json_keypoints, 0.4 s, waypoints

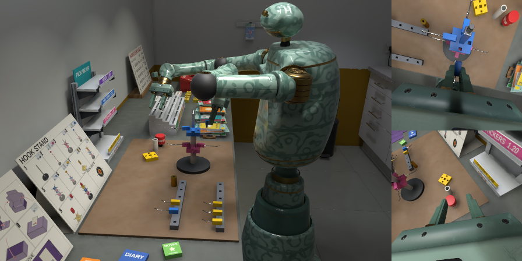R 621 -226 996, 22 67 -71, 95 -32 0, 45. L 342 35 1026, 28 1 -96, 2 -100 -1, 13. Base. Camera 327 1412 1549, 5 -92 -38, -100 -6 0
{"right": {"points": [594.0, -306.7, 1080.4, 590.3, -215.7, 995.9, 651.6, -236.4, 995.7]}, "left": {"points": [308.9, 34.1, 1140.9, 342.8, 19.1, 1025.6, 342.2, 51.8, 1025.8]}, "base": [0.0, 0.0, 0.000]}

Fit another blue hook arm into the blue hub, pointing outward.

{"right": {"points": [593.8, -306.7, 1080.5, 590.2, -215.7, 996.0, 651.4, -236.4, 995.8]}, "left": {"points": [314.8, 34.5, 1139.9, 348.4, 25.8, 1024.6, 348.0, 45.8, 1024.7]}, "base": [0.1, 0.1, -0.001]}
